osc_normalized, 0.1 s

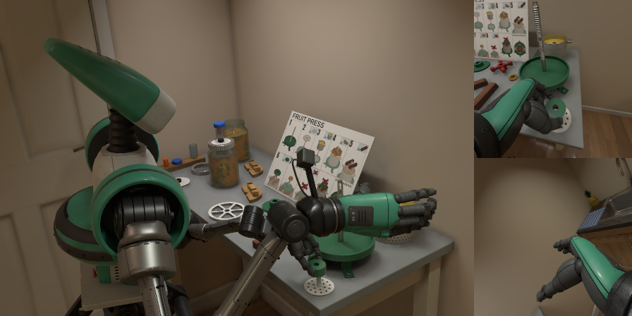R 469 -426 411, 80 58 -15, 59 -81 7, 96, tips 15 -12 123, 21 106 124, 4 106 125, -13 107 122, -28 104 102. L 455 -103 69, 38 -41 -83, -73 -68 0, 25, tips 15 -19 124, 15 -73 125, 6 -45 63, -10 -42 56, -22 -41 51. Base. Camera -12 -1136 820, 25 90 -36, 95 -29 -8

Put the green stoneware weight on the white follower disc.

[0.000, 0.000, 0.000, 0.000, 0.000, 0.000, -1.00, 0.000, 0.000, 0.000, 0.000, 0.000, 0.000, 0.000, 0.000, 0.000, 0.000, 0.000, 0.000, 0.000, 0.000, 0.000, -0.002, -0.001, -0.036, 0.000, 0.000, 0.000, 0.79, 0.000, 0.000, 0.000, 0.000, 0.000, 0.000, 0.000, 0.000, 0.000, 0.000, 0.000, 0.000, 0.000, 0.000, 0.000, 0.000, 0.000, 0.000]
